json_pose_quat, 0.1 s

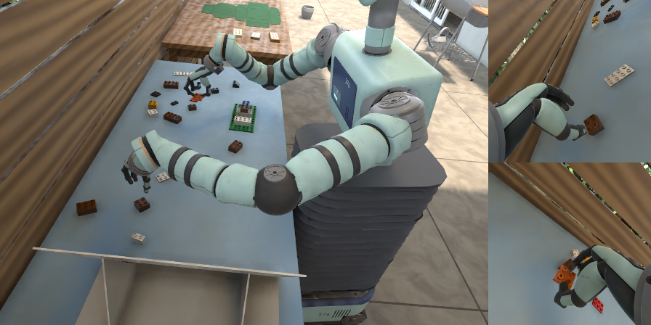R 520 -252 878, -5 12 -99, 96 -28 -8, 16, tips 14 19 91, 15 58 92, 5 38 53. L 662 135 828, 0 0 -100, -71 70 0, 40, tips 13 -13 104, 18 -66 105, 3 -66 105. Base. Camera 485 764 1448, -11 -75 -65, -99 8 9
{"right": {"position": [0.520, -0.252, 0.878], "rotation": [0.065, -0.798, -0.598, -0.015], "gripper": 0.016, "thumb": [0.014, 0.019, 0.091], "index": [0.015, 0.058, 0.092], "middle": [0.005, 0.038, 0.053]}, "left": {"position": [0.662, 0.135, 0.828], "rotation": [0.000, 0.385, -0.923, 0.001], "gripper": 0.040, "thumb": [0.013, -0.013, 0.104], "index": [0.018, -0.066, 0.105], "middle": [0.003, -0.066, 0.105]}, "base": [0.000, 0.000, 0.000]}

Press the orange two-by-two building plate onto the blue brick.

{"right": {"position": [0.482, -0.284, 0.863], "rotation": [0.075, -0.790, -0.608, -0.012], "gripper": 0.002, "thumb": [0.015, 0.025, 0.089], "index": [0.016, 0.051, 0.089]}, "left": {"rotation": [0.000, 0.385, -0.923, 0.000]}}
